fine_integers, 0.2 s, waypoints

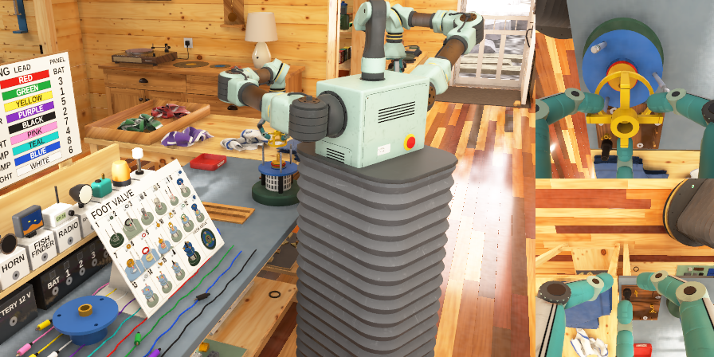R 372 -501 1170, 0 0 -100, 0 100 0, 30, tips 0 -23 146, 20 12 147, -20 12 147. L 515 -64 1006, 0 0 -100, 50 87 0, 51, tips 0 34 137, 28 -15 136, -30 -17 136. Base. Camera -996 1150 1601, 74 -57 -36, -61 -79 -1
37211,-50077,117014,-22,-31402,-32,2987,0,-2267,14624,1995,1156,14654,-1996,1157,14653,51521,-6440,100568,-8048,-30334,27,5059,0,3366,13665,2813,-1524,13564,-2968,-1705,13626,0,0,0

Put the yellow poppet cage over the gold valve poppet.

37206,-50086,117015,-22,-31405,-17,3007,0,-2276,14623,1944,1103,14706,-1946,1103,14705,51290,-6359,98536,-7983,-30350,-46,4736,0,3343,13631,2720,-1573,13561,-2700,-1575,13569,5,-6,-1
